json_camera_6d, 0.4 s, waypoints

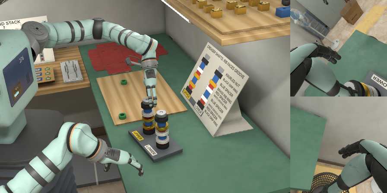R -63 210 1083, 10 65 76, 99 1 -13, 81, tips 13 -10 103, 18 89 104, 3 90 105. L 21 10 1444, 6 87 49, -18 -48 86, 70, tips 13 2 104, 20 -80 105, 5 -81 106. Base. Camera 1765, -6 -87 -49
{"right": {"position": [-0.063, 0.210, 1.083], "rotation": [0.094, -0.762, 0.640, 0.991, 0.010, -0.133], "gripper": 0.081, "thumb": [0.013, -0.010, 0.103], "index": [0.018, 0.089, 0.104], "middle": [0.003, 0.090, 0.105]}, "left": {"position": [0.021, 0.010, 1.444], "rotation": [-0.982, 0.140, -0.127, -0.179, -0.476, 0.861], "gripper": 0.070, "thumb": [0.013, 0.002, 0.104], "index": [0.020, -0.080, 0.105], "middle": [0.005, -0.081, 0.106]}, "base": [0.000, 0.000, 0.000]}

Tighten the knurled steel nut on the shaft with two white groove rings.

{"right": {"position": [-0.063, 0.211, 1.083], "rotation": [0.094, -0.755, 0.649, 0.991, 0.009, -0.134], "gripper": 0.081, "thumb": [0.013, -0.010, 0.103], "index": [0.018, 0.089, 0.104], "middle": [0.003, 0.090, 0.105]}, "left": {"position": [-0.051, 0.008, 1.429], "rotation": [-0.983, 0.133, -0.128, -0.176, -0.475, 0.862], "gripper": 0.070, "thumb": [0.013, 0.002, 0.104], "index": [0.020, -0.080, 0.105], "middle": [0.005, -0.081, 0.106]}, "base": [0.000, 0.000, 0.000]}
